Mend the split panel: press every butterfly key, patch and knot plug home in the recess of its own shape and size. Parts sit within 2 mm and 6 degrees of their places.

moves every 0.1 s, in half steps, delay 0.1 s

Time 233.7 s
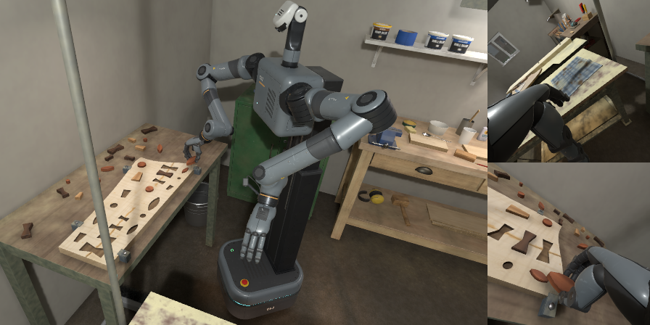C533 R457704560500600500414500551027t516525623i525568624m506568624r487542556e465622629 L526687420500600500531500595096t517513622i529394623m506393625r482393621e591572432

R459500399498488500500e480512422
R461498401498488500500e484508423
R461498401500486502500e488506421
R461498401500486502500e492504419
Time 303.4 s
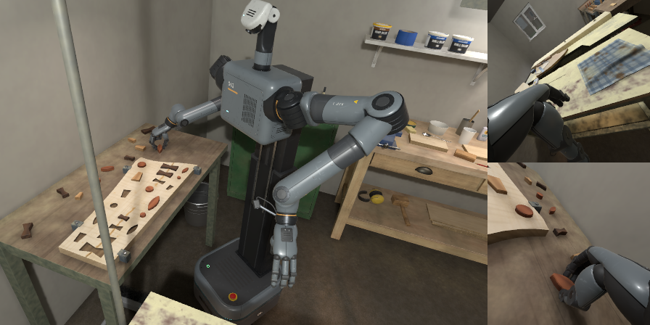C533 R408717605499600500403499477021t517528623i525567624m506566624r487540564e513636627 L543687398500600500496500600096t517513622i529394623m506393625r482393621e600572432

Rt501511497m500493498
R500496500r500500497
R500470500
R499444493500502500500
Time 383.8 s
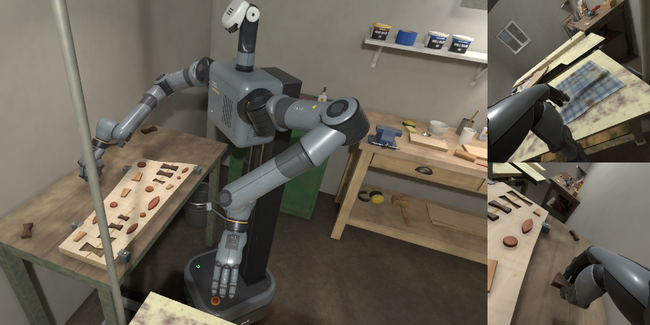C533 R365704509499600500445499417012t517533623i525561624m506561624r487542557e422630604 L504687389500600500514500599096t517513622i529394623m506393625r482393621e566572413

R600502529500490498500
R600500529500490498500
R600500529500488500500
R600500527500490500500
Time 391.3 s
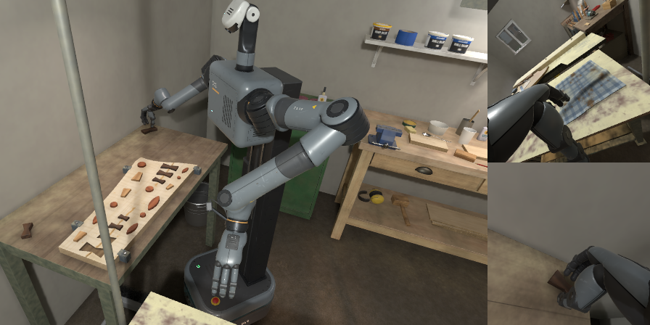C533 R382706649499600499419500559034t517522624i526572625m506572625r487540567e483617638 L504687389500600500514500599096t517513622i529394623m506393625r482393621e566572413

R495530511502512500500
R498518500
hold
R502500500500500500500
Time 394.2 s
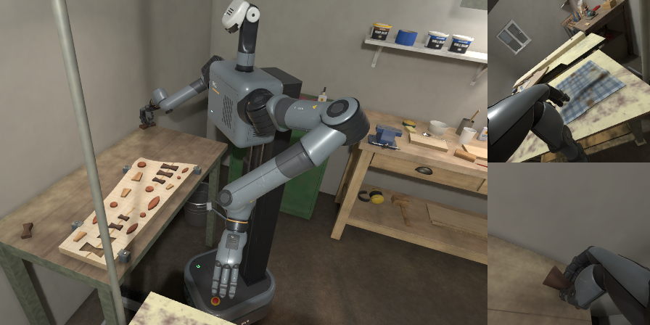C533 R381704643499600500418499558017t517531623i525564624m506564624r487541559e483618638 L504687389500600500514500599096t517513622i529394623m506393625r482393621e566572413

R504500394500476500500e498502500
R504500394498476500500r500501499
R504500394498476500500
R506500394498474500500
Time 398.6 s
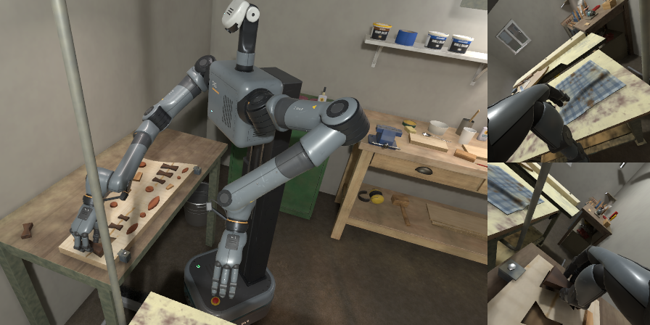C533 R393708425501600499471499404017t517531623i525564624m506564624r486542557e425641532 L504687389500600500514500599096t517513622i529394623m506393625r482393621e566572413

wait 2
R500504502500496502500
R501510502500494502500
R502510500
R500508500
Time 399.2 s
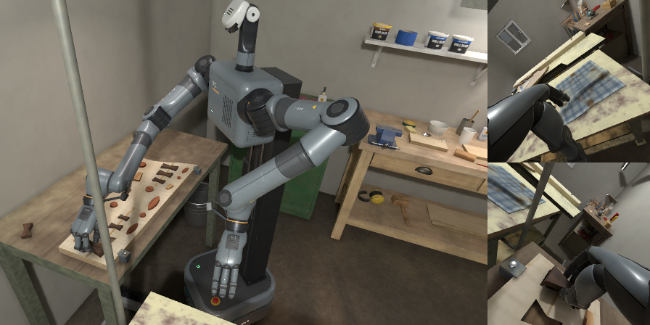C533 R393709425500600499473499404017t517531623i525564624m506564624r486542557e425641532 L504687389500600500514500599096t517513622i529394623m506393625r482393621e566572413

R500508500
R500508500t503512497
hold
hold
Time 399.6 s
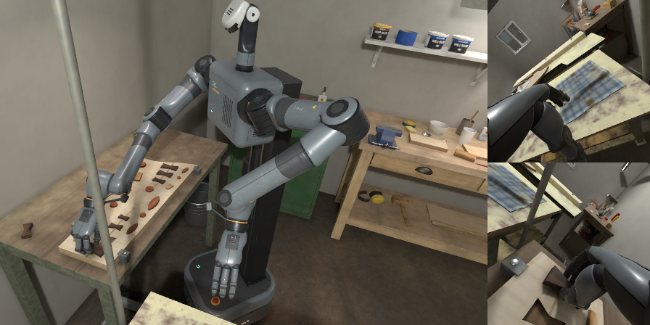C533 R393711425500600499474499404017t517531623i525564624m506564624r486542557e426641531 L504687389500600500514500599096t517513622i529394623m506393625r482393621e566572413

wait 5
R500500500t501506498i500497499m500497499
R500502500t500501500i500499500m500499500
R500500500t500499500i500501500m500501500
Rt500499500i500502500m500502500
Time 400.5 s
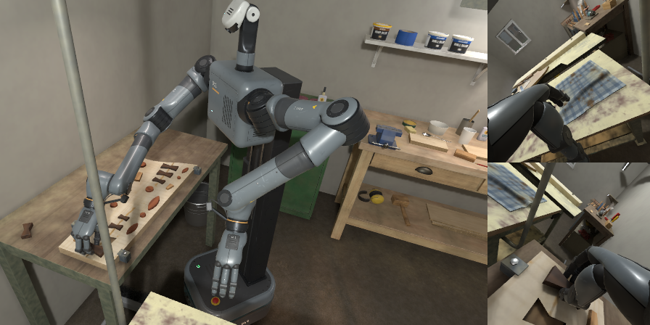C533 R393711425500600499474499404019t517529623i525565624m506564625r486542557e426641531 L504687389500600500514500599096t517513622i529394623m506393625r482393621e566572413

R500496500t500498500i500503500m500503500
R500494502t500498500i500503500m500503500
R501486502t500497500
R503482505t500497500m500502500r500499505e486494513
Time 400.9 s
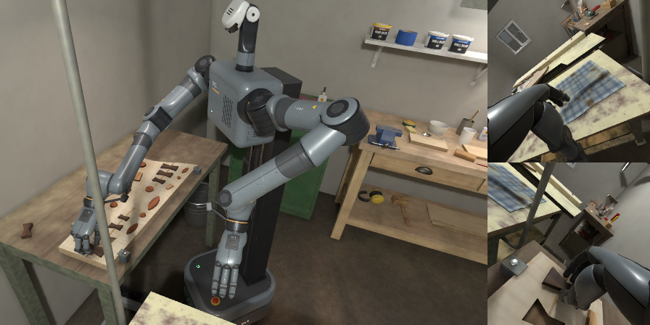C533 R393710425500600499473499404024t517527623i525568624m506568625r486542557e426641532 L504687389500600500514500599096t517513622i529394623m506393625r482393621e566572413

R504484516i500501500r500498506
R506490526r500498507
R506500524500500498500t500499500r500499505
R506508516r500500504
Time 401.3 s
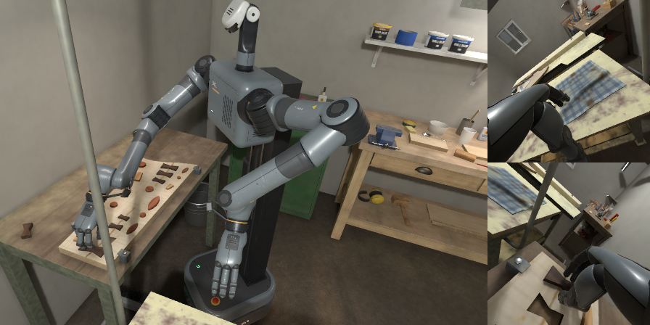C533 R394707429500600499474499404028t517525623i526569625m506569625r487540563e423642537 L504687389500600500514500599096t517513622i529394623m506393625r482393621e566572412

R504514507
R500516502r500500502
R500512500
hold
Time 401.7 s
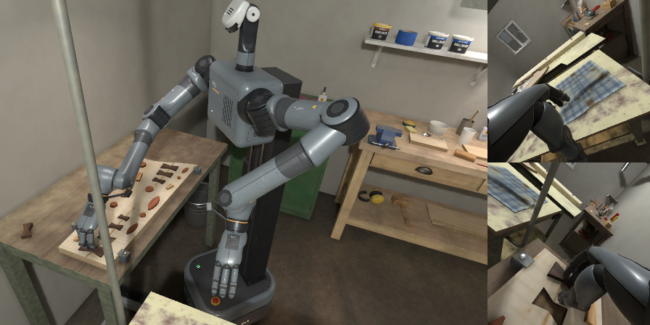C533 R395709430500600499474499404027t517525623i525568624m506568624r487540566e423643539 L504687389500600500514500599096t517513622i529394623m506393625r482393621e566572412

hold
Rm500501500
R501504502i500502501
R502482507m500502501
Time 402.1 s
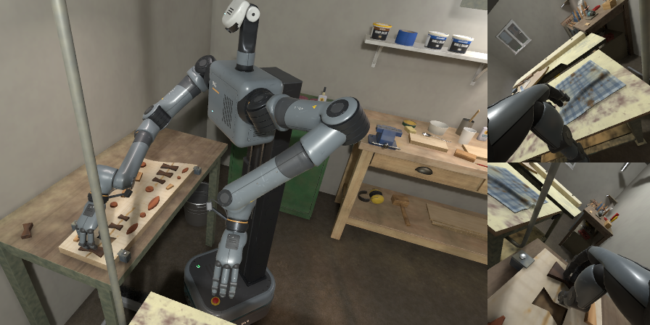C533 R395709430500600498474499404028t517525623i525568624m506569624r487540567e423643539 L504687389500600500514500599096t517513622i529394623m506393625r482393621e566572412

R509460515m500501501
R523454539
R541460568i500499499
R547466582m500499499
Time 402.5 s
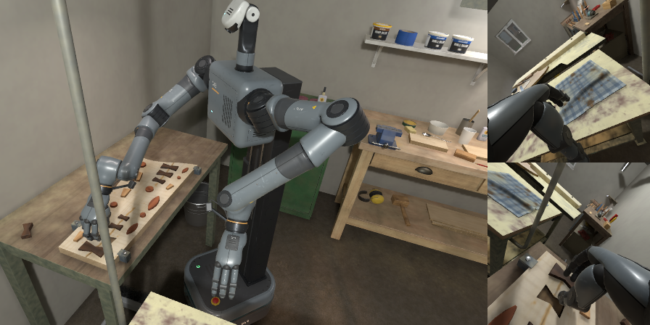C533 R399702436500600499474499404029t517525623i526570625m506570625r487540567e421644546 L504688388500600500513500599096t517513622i529394623m506393625r482393621e566572412

R547468582
R548468580
R548470580e500500582
R548470580
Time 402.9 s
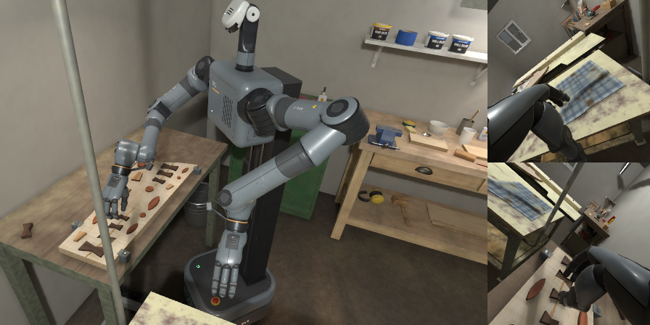C533 R409694454500600499474499404028t517525623i526569624m506569624r487540567e421647566 L504687389500600500514500599096t517513622i529394623m506393625r482393621e566572412

R548470580
R540474570502500499500
R531480555
R517490529
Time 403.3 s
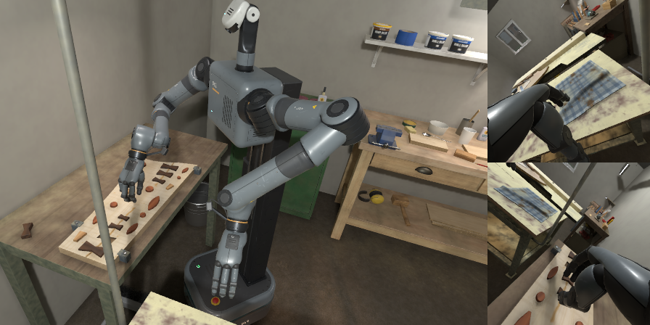C533 R418688470500600499474499404028t517525623i526569624m506569624r487540567e422646583 L504687389500600500514500599096t517513622i529394623m506393625r482393621e566572413

R506498508
hold
hold
B501500502
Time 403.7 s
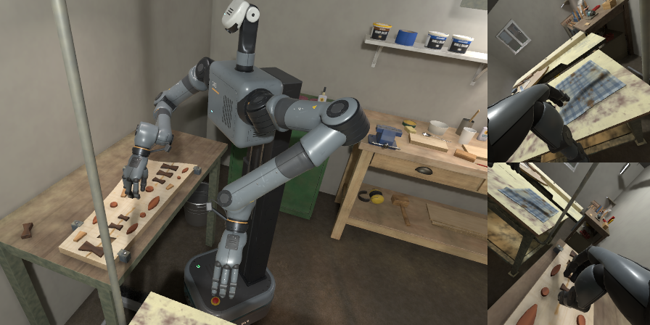C533 R420688473500600500474500404028t517525623i526569624m506569624r487540567e423646586 L504687388500600500514500599096t517513622i529394623m506393625r482393621e566572413

B508500511
B520500528
R497502495 L499502496 B531501543
B535501547
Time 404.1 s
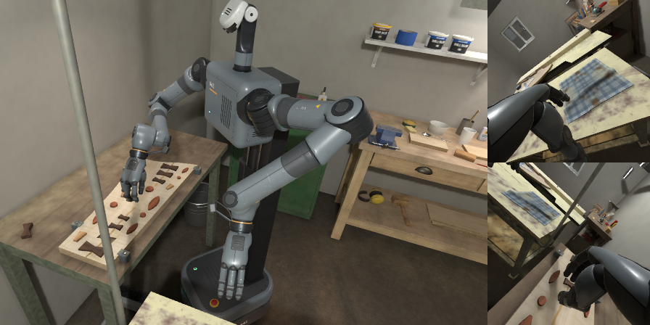C533 R420687464500600499480499402028t517525623i526569624m506569624r487540567e417646580 L509687386500600500507500600096t517513622i529394623m506393625r482393621e568572413

R494504492 B532501541
B522500528
B509500510
R508494512 L506494511
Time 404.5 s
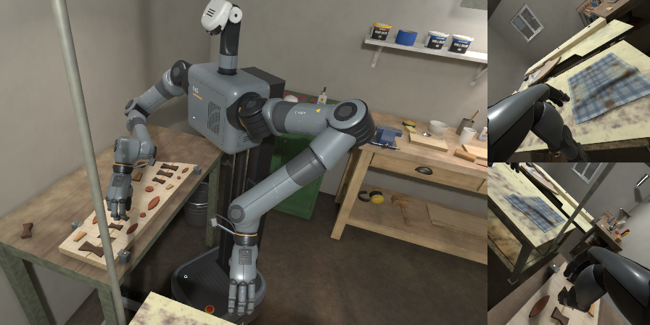C533 R416688445501600501491501400028t517525623i526569624m506569624r487540567e400646559 L513688377500600501496499600096t517513622i529394623m506393625r482393621e571572413

hold
hold
hold
R496502494
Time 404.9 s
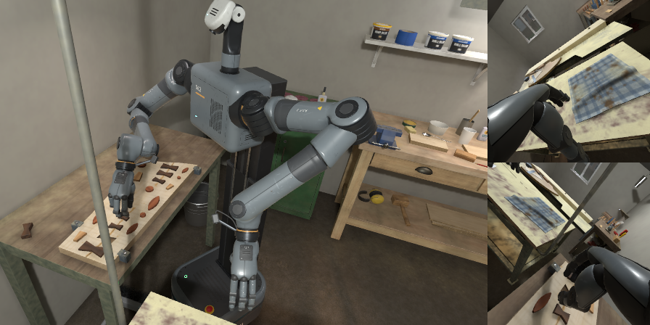C533 R417687447500600500490500400028t517525623i526569624m506569624r487540567e400646559 L513687379500600500497500600096t517513622i529394623m506393625r482393621e570572413

hold
hold
hold
hold
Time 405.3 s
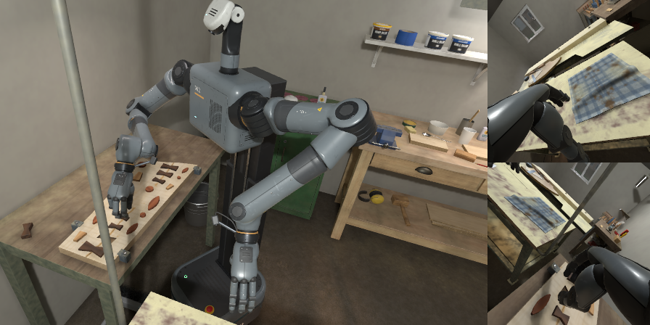C533 R417687447500600500491500400028t517525623i526569624m506569624r487540567e400646559 L514687379500600500496500600096t517513622i529394623m506393625r482393621e571572413

R470506498500508500500t500499500m500501500
R440512497500516500500
R419516499500522500500
R408518500500526500500
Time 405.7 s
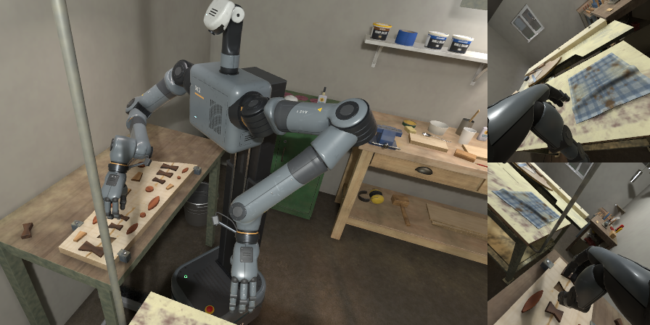C533 R408689446500600500483500401029t517524623i526569624m506570624r487540567e400645559 L514688378500600500496500600096t517513622i529394623m506393625r482393621e571572413

R403520501500530500500
R401520497500532500500
R401520497500532500500
R401520497499534502500
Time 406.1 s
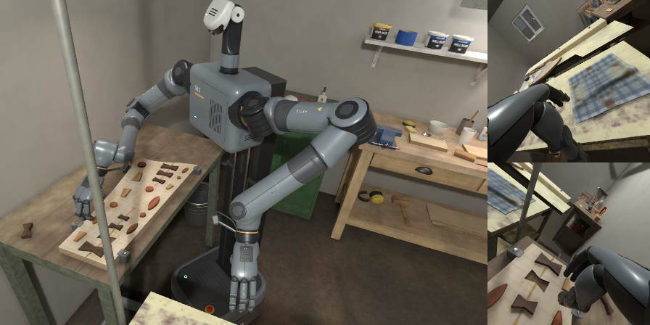C533 R386693446501600500461500408030t517524623i526569624m506570624r487540567e399645559 L514687379500600500496500600096t517513622i529394623m506393625r482393621e571572413

R402520498499536502500
R402518500499536502500
R402518498499534502500e494498469
R401518497499534502500
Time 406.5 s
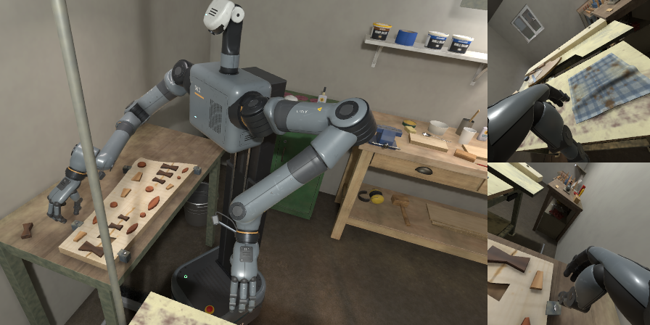C533 R364698446501600500438500422030t517524623i526569624m506570624r487540567e400646554 L514687379500600500496500600096t517513622i529394623m506393625r482393621e571572413

R403518496499534502500
R402518498500534500500
R401518497500532500500
R402520498501530503500
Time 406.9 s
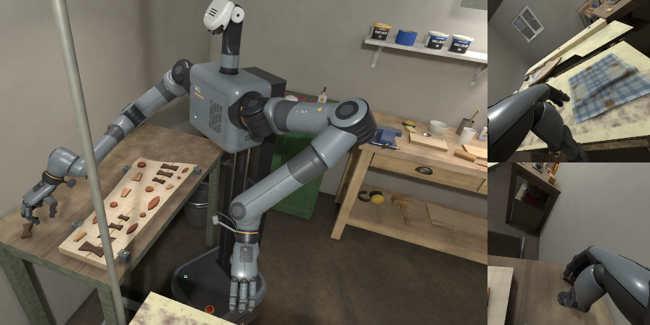C533 R342702445502600499420501441030t517524623i526569624m506570624r487540567e398646544 L514687378500600500496500600096t517513622i529394623m506393625r482393621e571572413

R419526499501526503500
R440530497499522502500
R468532499499514502500
R490528498499508502500
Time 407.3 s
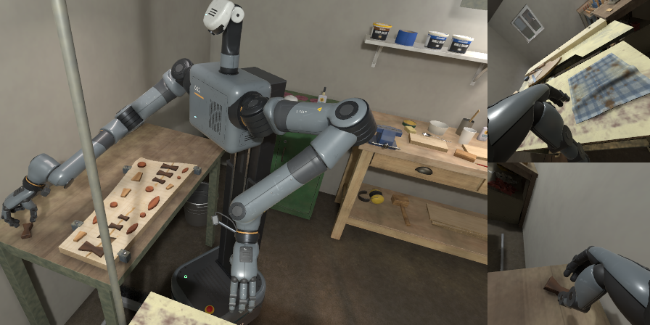C533 R326708445502600499410501457030t517524623i526569624m506570624r487540567e398643530 L514687378500600500496500600096t517513622i529394623m506393625r482393621e571572413

R500518500
hold
hold
hold
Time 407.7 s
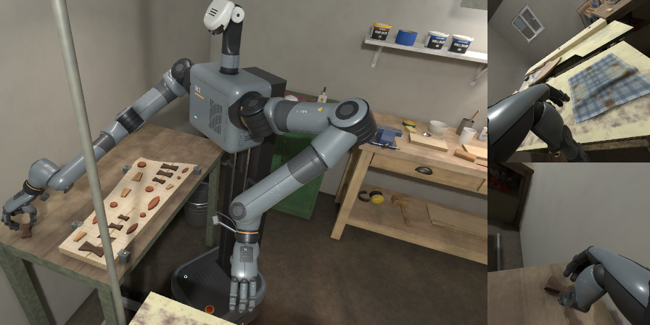C533 R326712445501600499409500458030t517524623i526569624m506570624r487540567e400643527 L514687379500600500496500600096t517513622i529394623m506393625r482393621e571572413

hold
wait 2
R500510500
R500520500501500503500t500503500i500499500m500498500
R500524500t500508500i499493500m500492500
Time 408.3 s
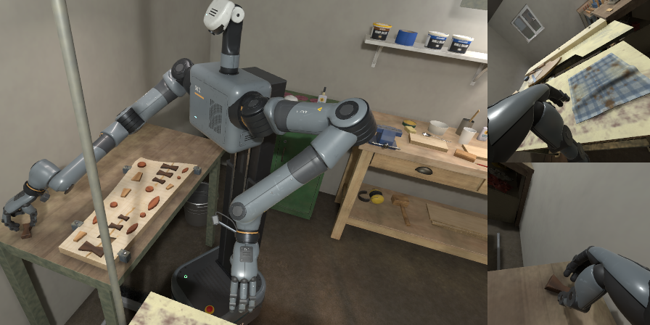C533 R326713445501600499409500458030t517524623i526569624m506570624r487540567e400643527 L514687379500600500496500600096t517513622i529394623m506393625r482393621e571572413

R501522498500500500500t500511500i499490500m500489500
R500514500t500503500i500497500m500498500
R500506500t500505499i500499500m500499499r500500499
Rt501509497i500499499m500498498r500500497
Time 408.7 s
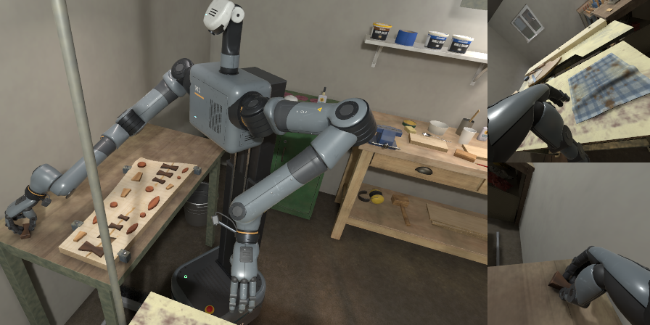C533 R326717445500600499409500458016t517530624i525563624m506563624r487540567e401644524 L514687378500600500496500600096t517513622i529394623m506393625r482393621e571572413

Rt501512496i500496498m500495498
Rt501510497i500495498r500500497
Ri500494498m500494498r500500497
Rr500500497
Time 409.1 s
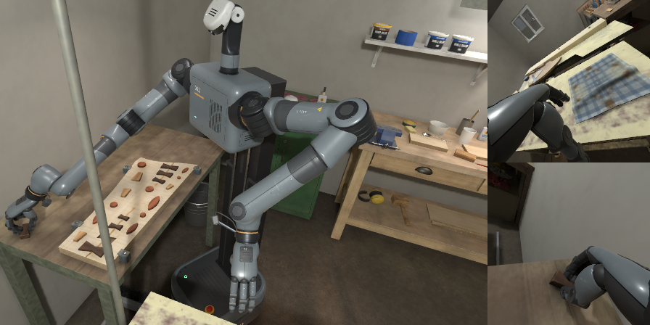C533 R326717445500600499409500458013t517534622i525564624m506563624r487540563e402644524 L514687378500600500496500600096t517513622i529394623m506393625r482393621e571572413

Rr500500497
Ri500495499r500500497
hold
R500496500r500501497
